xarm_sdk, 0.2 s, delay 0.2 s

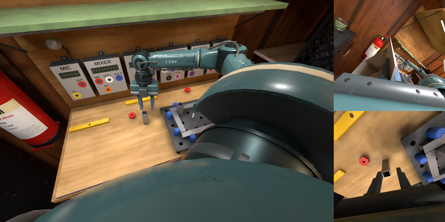R 425 -311 116, -12 14 -98, -78 -63 1, 40. L 294 539 409, 70 -71 -1, -62 -62 48, 3. Base. Head -49 48. Camera 82 -59 552, 44 -50 -74, -75 -66 0
right.set_servo_cartesian([425.3, -311.2, 115.7, 179.6, 10.6, -51.0])
right.set_gripper_position(305)
left.set_servo_cartesian([293.7, 539.1, 408.7, 90.8, -61.2, 44.1])
left.set_gripper_position(22)
base.move(0.0, 0.0, 0.0)
head.move(-48.7, 48.1)

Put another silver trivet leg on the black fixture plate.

right.set_servo_cartesian([429.4, -297.3, 113.9, 180.1, 11.6, -48.9])
left.set_servo_cartesian([293.5, 538.9, 409.7, 89.2, -61.1, 45.5])
left.set_gripper_position(4)
base.move(0.2, 0.1, 0.0)
